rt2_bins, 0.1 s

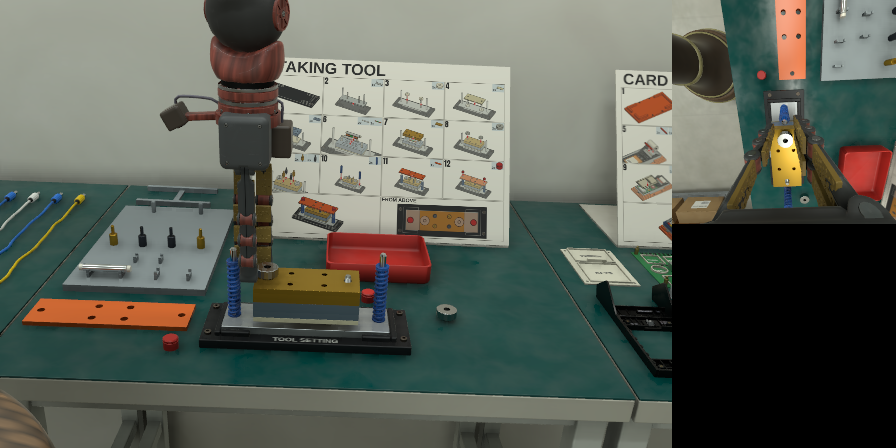R 565 -76 901, 1 0 -100, 97 22 1, 31. Camera -103 -321 1246, 90 20 -39, 23 -97 4

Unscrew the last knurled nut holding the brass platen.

0 131 115 128 128 128 128 195
